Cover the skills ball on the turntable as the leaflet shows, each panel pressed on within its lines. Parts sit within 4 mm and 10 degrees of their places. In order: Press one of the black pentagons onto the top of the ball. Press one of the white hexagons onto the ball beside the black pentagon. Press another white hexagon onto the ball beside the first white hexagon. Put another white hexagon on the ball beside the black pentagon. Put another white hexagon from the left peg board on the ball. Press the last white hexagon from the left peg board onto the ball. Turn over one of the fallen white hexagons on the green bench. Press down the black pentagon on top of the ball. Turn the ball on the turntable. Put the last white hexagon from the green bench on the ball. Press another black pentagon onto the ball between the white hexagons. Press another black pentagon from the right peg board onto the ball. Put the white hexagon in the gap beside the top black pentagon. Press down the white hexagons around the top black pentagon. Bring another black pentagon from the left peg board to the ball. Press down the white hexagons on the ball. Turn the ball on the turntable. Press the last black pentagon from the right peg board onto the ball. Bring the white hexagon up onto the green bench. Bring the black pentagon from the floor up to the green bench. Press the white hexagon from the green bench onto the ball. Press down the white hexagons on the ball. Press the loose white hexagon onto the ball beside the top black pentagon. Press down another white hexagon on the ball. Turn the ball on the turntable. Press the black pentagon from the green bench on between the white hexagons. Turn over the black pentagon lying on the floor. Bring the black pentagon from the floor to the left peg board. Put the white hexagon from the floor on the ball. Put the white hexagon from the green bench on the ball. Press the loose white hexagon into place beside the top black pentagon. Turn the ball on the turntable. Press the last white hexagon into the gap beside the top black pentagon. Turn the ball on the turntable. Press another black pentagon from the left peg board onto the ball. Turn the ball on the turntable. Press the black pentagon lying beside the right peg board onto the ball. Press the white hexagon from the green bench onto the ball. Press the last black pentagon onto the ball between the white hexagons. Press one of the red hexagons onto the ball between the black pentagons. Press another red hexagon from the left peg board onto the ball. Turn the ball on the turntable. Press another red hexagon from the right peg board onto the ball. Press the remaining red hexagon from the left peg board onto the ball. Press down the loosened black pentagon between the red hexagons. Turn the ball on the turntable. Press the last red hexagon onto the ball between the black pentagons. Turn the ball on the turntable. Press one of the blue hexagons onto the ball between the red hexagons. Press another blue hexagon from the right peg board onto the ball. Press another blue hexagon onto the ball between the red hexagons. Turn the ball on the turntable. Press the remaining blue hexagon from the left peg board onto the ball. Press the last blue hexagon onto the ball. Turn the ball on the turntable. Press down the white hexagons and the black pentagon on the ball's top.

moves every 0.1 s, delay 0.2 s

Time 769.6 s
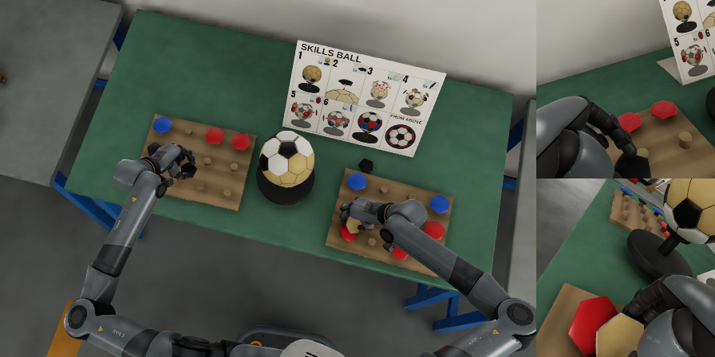C571 R566885345492600494415497553030t517526623i526573624m506572624r487540560e637804268 L447860379541591492480500402012t516473623i525435625m506455563r486458556e401822272

R503499499t500505499i500496499m500496499
R502499498t499495501i500501500m500501501r500500501
R502499498t499499502i500498501m500498502r500499510
R502499499m500498501
R502499499t500503500i499494500m500495500
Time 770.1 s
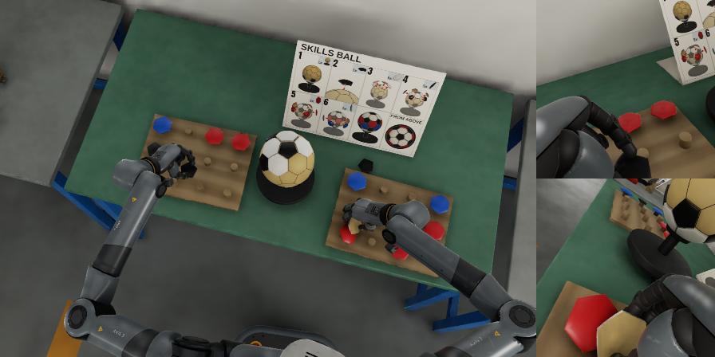C571 R568884344492600494415497553023t517529622i525568624m506568624r487541558e638804267 L447860379541591492480500402012t516473623i525435625m506455563r486458556e401822272

R502499498t500505500m500495500r500500502
R503499498t500505500i500496500m500495500
R503499498i500496500m500495500
Rt500504500m500495500
R501500499t500505500i500496500m500495500
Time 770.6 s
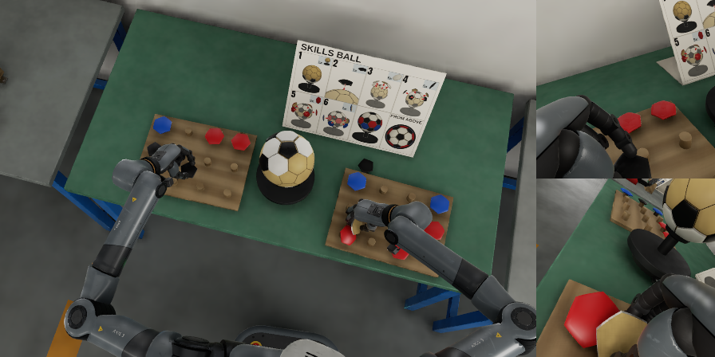C571 R569884343492600494415497553013t517533624i525562624m506561625r487540567e638803266 L447860379541591492480500402012t516473623i525435625m506455563r486458556e401822272

R501500499t500505500i500496500m500495500
Rt500500499i500496500m500494500
Rt500499499i500495500m500500499
Ri500495500m500501499
Ri500495500
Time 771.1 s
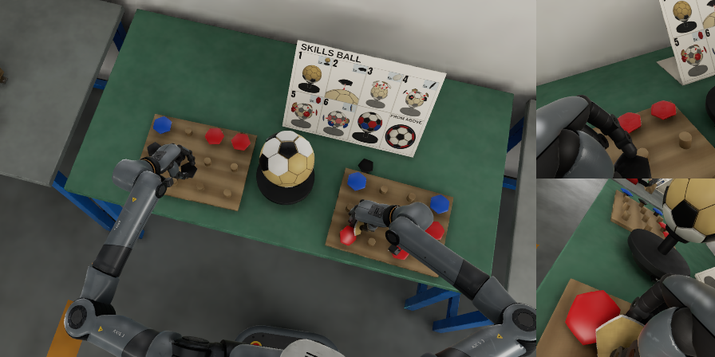C571 R570884343492600494415497553004t517536624i524557625m506555625r487540567e639803265 L447860379541591492480500402012t516473623i525435625m506455563r486458556e401822272

Rt500502500i500500499m500497500
Rt501506499i500499499m500494499r500500498
Rt501510497i500498498m500493498r500500497
R501499500501499500500
R501495500501499501500t501509497i500495498r500500497
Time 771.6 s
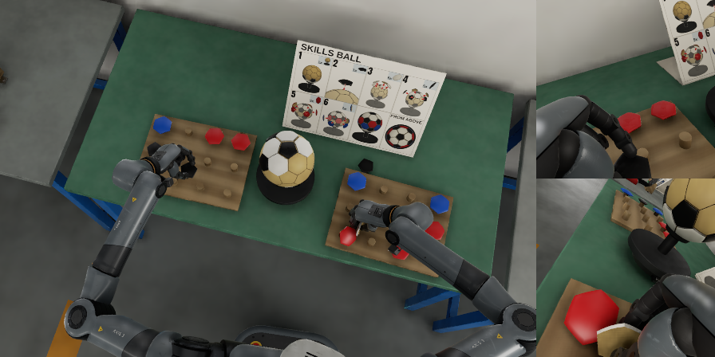C571 R570884343492600494415497553000t517537623i524554624m506553624r487540566e639803265 L447860379541591492480500402012t516473623i525435625m506455563r486458556e401822272

R501491500501499502500r500500497
R501488499501498502500r500500497
R501487499502498503500r500500497
R498486500502498504500
R494485500502497504500r500501497
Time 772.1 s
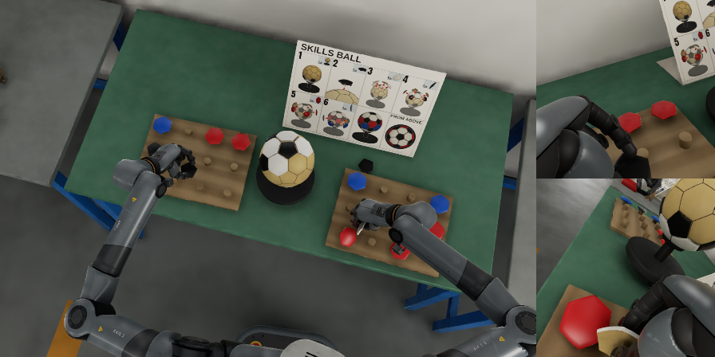C571 R570880343490599496414493550000t517538623i524553624m506552624r487540561e640801264 L447860379541591492480500402012t516473623i525435625m506455563r486458556e401822272

R488487500503497504500
R483489500503497505500
R478491500503497506500t500508498r500501498
R475493500503496506500
R474497500503496505500e495506509
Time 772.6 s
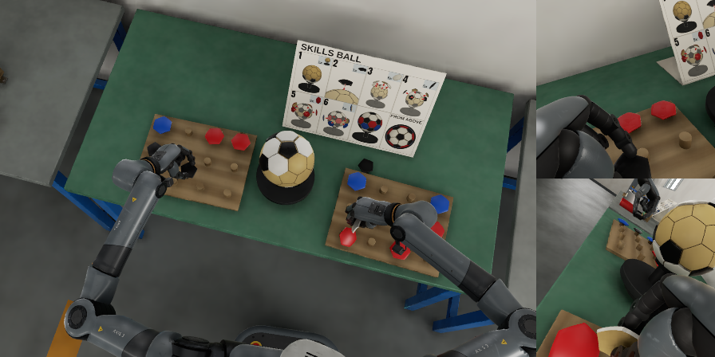C571 R564873343481598500412483545000t517538623i524553624m506552624r487541558e640801263 L447860379541591492480500402012t516473623i525435625m506455563r486458556e401822272

R474499500503496506500e495508508
R475501500504496506500e494511508
R475503500504496506500
R475505500504496506500
R475505500503496506500
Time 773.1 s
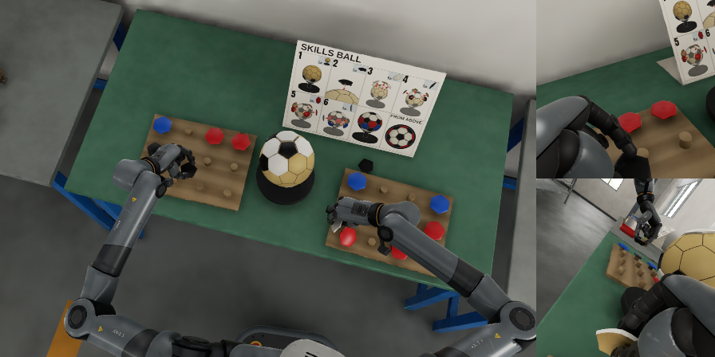C571 R549872343471596505412471537000t517538623i524553624m506552624r487542556e638805267 L447860379541591492480500402012t516473623i525435625m506455563r486458556e401822272

R475505501503496506500
R474505501504497506500
R475505501504497506500
R476506501503496506500
R479507502503497505500i500497499r500501500e488516507
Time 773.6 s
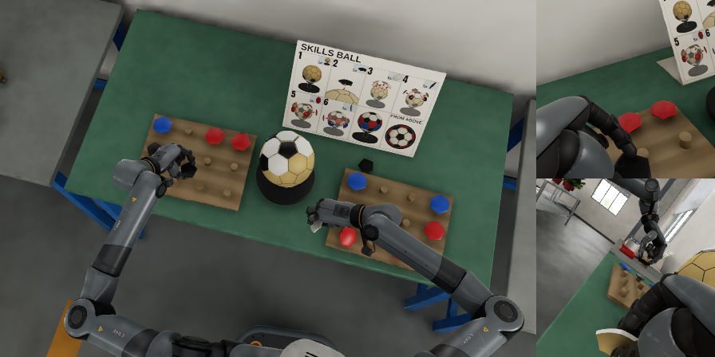C571 R535874344460591508413459528000t517538623i524553624m506552624r487542556e633815271 L447860379541591492480500402012t516473623i525435625m506455563r486458556e401822272

R482508501503497505500e489515505
R485510501503497505500
R488511501503498504500
R491510502502498503500
R493510501502498503500t500509497i500496499m500496498
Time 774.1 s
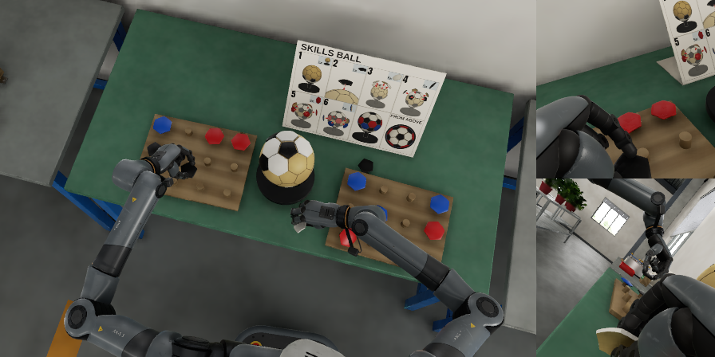C571 R524879345450586510416449520000t517538623i524554624m506552624r486543556e626825274 L446860379541591492480500402012t516473623i525435625m506455563r486458556e401822272

R495509501
R497507501501499501500
hold
hold
hold
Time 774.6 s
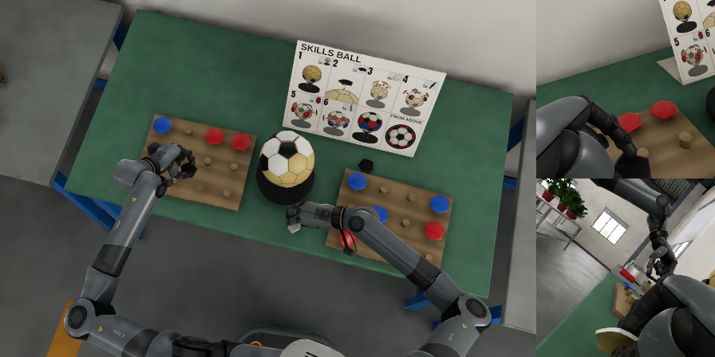C571 R521883346447584511418446517000t516538623i524554624m506552624r486543556e621832274 L447860379541591492480500402012t516473623i525435625m506455563r486458556e401822272

R500500500
R500501500
R500502500
R500503500
hold
R500502499
R500502500
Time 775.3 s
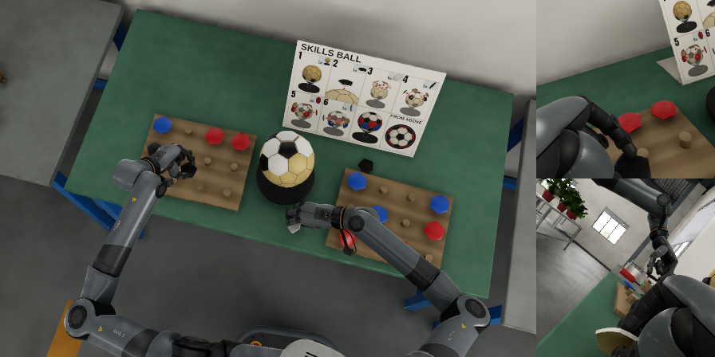C571 R521884346447584511418446517000t516538623i524554624m506552624r486543556e621833273 L447860379541591492480500402012t516473623i525435625m506455563r486458556e401822272

R500502500
R500502500
R501503500
R501502500
R500502500
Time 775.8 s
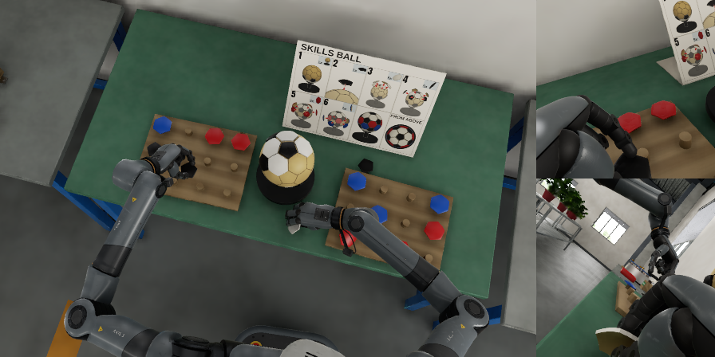C571 R521885346447584512418446517000t516538623i524554624m506552624r486543556e620833273 L447860379541591492480500402012t516473623i525435625m506455563r486458556e401822272

R500502500
R500502500
R500502500
R500502500
R500500500
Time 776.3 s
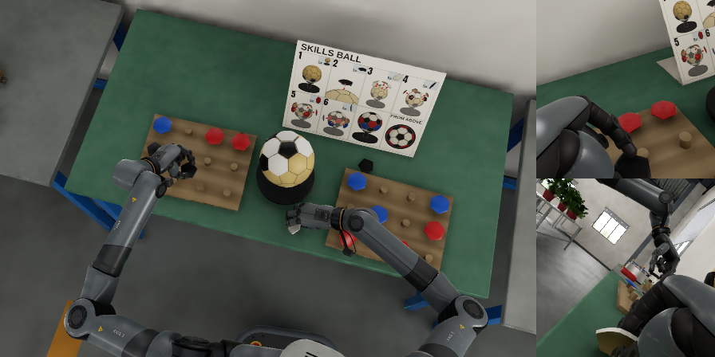C571 R521887346447584512418446517000t516538623i524554624m506552624r486543556e620834273 L447860379541591492480500402012t516473623i525435625m506455563r486458556e401822272

hold
hold
hold
hold
hold
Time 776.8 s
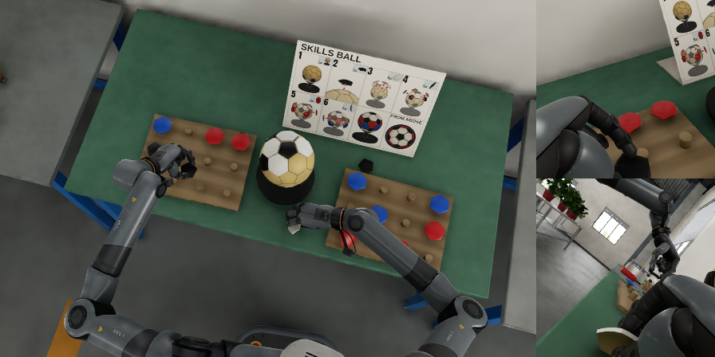C571 R521887346447584511418446517000t516538623i524554624m506552624r486543556e620834273 L447860379541591492480500402012t516473623i525435625m506455563r486458556e401822272

R500499499t501507498m500497499
Rt500503499i500499499m500499499
R502498499t500499500i500501500m500501500
R503498500
R503498500t500499500i500501500m500501500
R503499499
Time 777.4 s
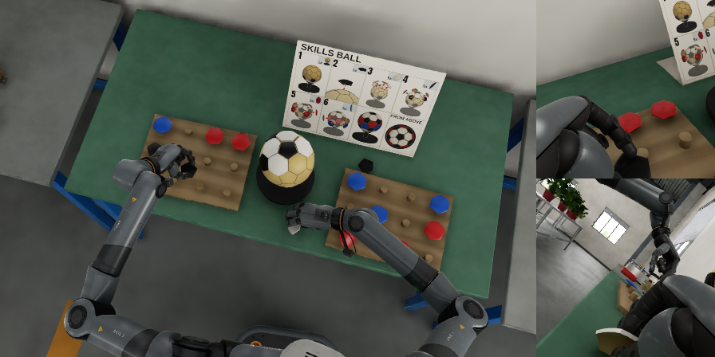C571 R521886345447584512418446517000t517537623i524554624m506553624r486543556e620834273 L446860379541591492480500402012t516473623i525435625m506455563r486458556e401822272

R503499499t500498500i500503500m500503500
R503499499t500498500i500504500m500504500r500500501
R503499499t500492500i501509500m500510500r500498504
R503499499t500497500i500503500m500504500r500497506
R503499500t500493500i501507500m500508500r500498507
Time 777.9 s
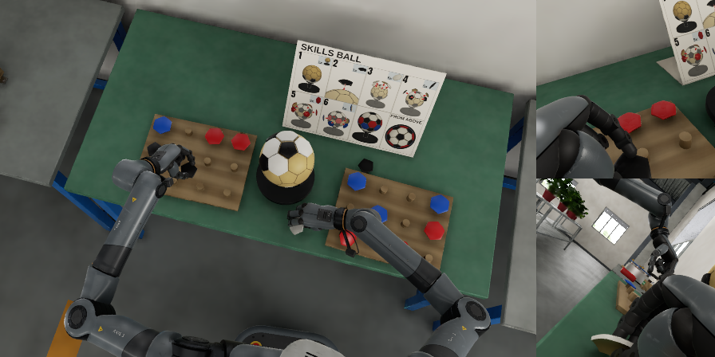C571 R523885345447584512418446517005t516535623i524557624m506556624r486543556e621833272 L447860379541591492480500402012t516473623i525435625m506455563r486458556e401822272

R503499500t500497500i500503500m500503500r500499506
R503499499t500491500i501508500m500508500r500500504
R502498499t500496500i500503500m500503500
R503498499t500492500i501507500m500507500r500500501
R503498499t500497500i500503500m500503500
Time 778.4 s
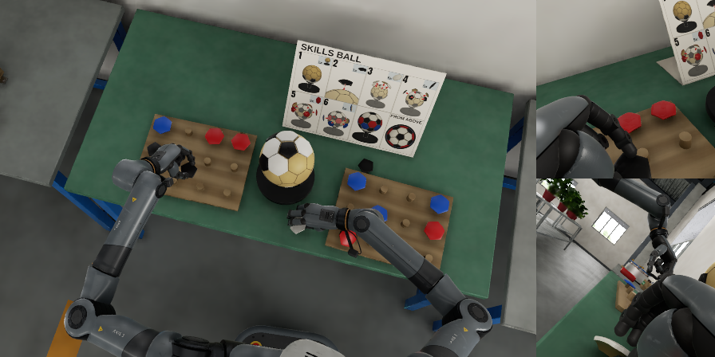C571 R524885345447584512418446517022t516527623i525566624m506566624r487540565e622833271 L447860379541591492480500402012t516473623i525435625m506455563r486458556e401822272

R503498499t500492500i501508500m500508500
R503498500t500497500i500503500m500503500
R503499500t500492500i501507500m500507500
R502499499t501497500i500502500m500502500
R502498499t501492500i501507500m500507500
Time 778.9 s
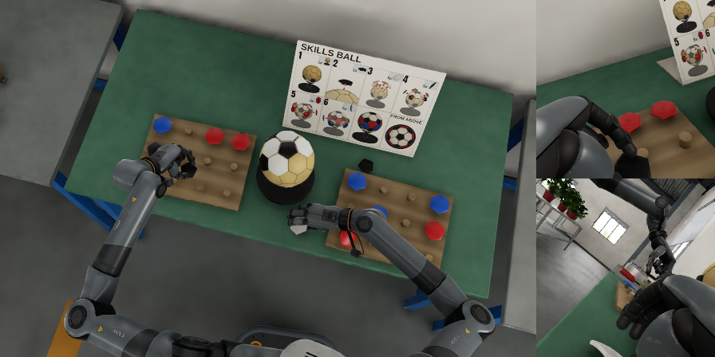C571 R526884345447584512418446517040t516518623i526574624m506575624r487540566e623833270 L447860379541591492480500402012t516473623i525435625m506455563r486458556e401822272

R503498500t500498500i500502500m500502500
R503498499t500493500i501507500m500507500
R503497499t500491500i501509500m500509500
R504494499t500493500
R505490499
